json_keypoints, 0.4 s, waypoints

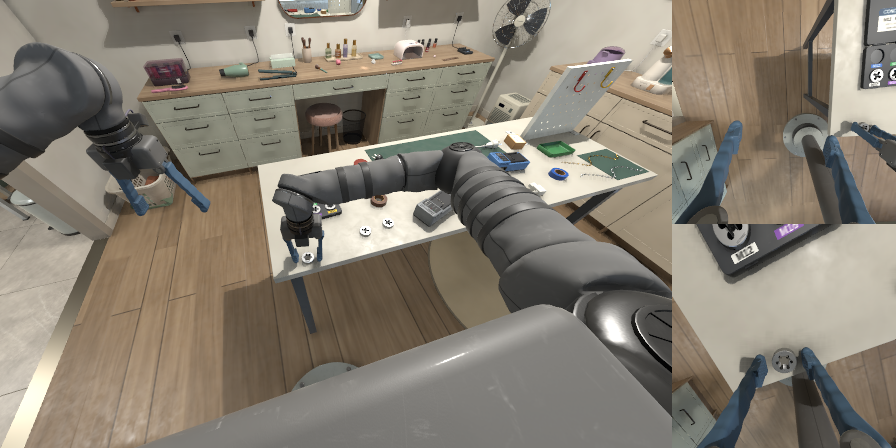R 449 -38 21, 0 0 -100, -21 -98 0, 54. L 536 234 228, 0 0 -100, -21 -98 0, 124. Camera 93 -22 601, 60 -18 -78, -28 -96 0
{"right": {"points": [448.9, -38.2, 141.2, 457.1, -2.3, 21.2, 441.5, -74.5, 21.3]}, "left": {"points": [536.0, 234.5, 347.7, 521.0, 164.1, 227.7, 551.1, 304.9, 227.7]}}

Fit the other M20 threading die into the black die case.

{"right": {"points": [448.7, -38.6, 138.7, 454.3, -14.7, 18.8, 444.0, -62.5, 18.7]}}
